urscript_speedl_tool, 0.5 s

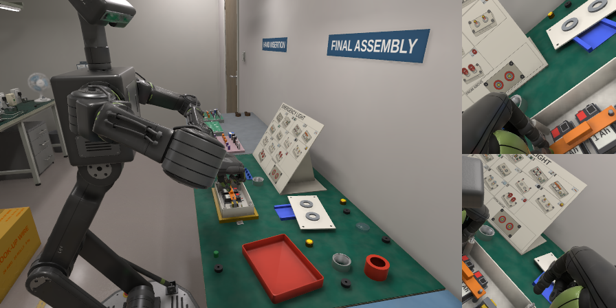R 3 438 830, 18 95 24, 81 -29 51, 13, tips 15 26 124, 15 66 125, 6 43 74, -10 40 66, -21 39 60. L -14 509 1002, 1 100 -1, -98 1 -18, 0, tips 15 -40 124, 17 -50 125, 7 -44 70, -10 -40 62, -21 -40 56. Base. Camera 564, 0 37 93, 100 1 0

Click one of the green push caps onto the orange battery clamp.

speedl(in_tool([0.001, -0.001, -0.001, 0.00, 0.00, 0.00]), a=5) # right
rq_move(221) # right
set_thumb([0.000, 0.000, 0.000]) # right
set_index([0.000, 0.000, 0.000]) # right
set_middle([0.000, 0.000, 0.000]) # right
set_ring([0.000, 0.000, 0.000]) # right
set_little([0.000, 0.000, 0.000]) # right
speedl(in_tool([0.000, 0.002, 0.006, 0.00, 0.00, 0.00]), a=5) # left
rq_move(255) # left
set_thumb([0.000, -0.011, -0.005]) # left
set_index([0.003, 0.011, -0.006]) # left
set_middle([0.000, 0.000, -0.007]) # left
set_ring([-0.001, -0.003, -0.007]) # left
set_little([-0.001, -0.002, -0.004]) # left
set_base([0.000, 0.000, 0.000])
